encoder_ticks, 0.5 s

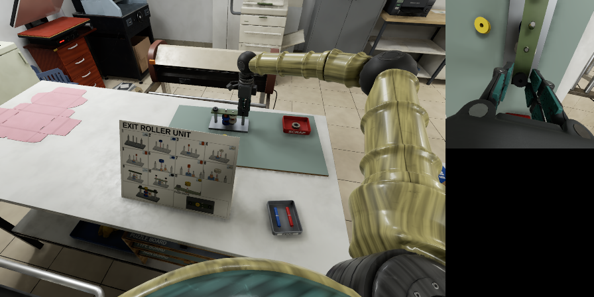R joints 101 52 64 77 101 75 -30, 858 -476 114, 0 0 -100, 78 -62 0, 35. Torso joints 812. Base. Head -24 46. Camera 124 -35 721, 64 -28 -72, -41 -91 0
3192,2640,2777,2919,3192,2899,1707,35,812,0,0,2048,1773,2569

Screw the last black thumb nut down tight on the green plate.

3175,2645,2808,2919,3176,2911,1033,35,811,0,0,2048,1774,2569
